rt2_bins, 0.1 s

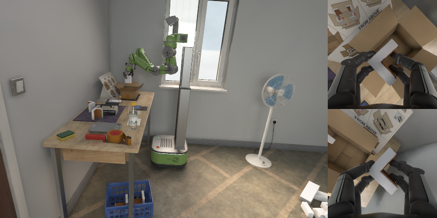R 550 -245 314, 47 -6 -88, 51 -79 33, 32, tips 19 -24 146, 18 24 146, -18 24 147, -18 -24 146. L 543 -27 254, 29 -29 -91, -71 -70 -1, 30, tips 18 24 146, 18 -23 146, -18 -23 146, -18 24 146. Base. Camera 114 2185 657, -1 -95 -33, -100 -2 6

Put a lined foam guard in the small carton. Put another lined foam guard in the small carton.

0 128 128 128 128 128 128 220 128 128 128 128 129 128 128 128 128 128 128 128 128 128 128 128 128 128 224 128 128 128 128 128 128 128 128 128 128 128 128 128 128 128
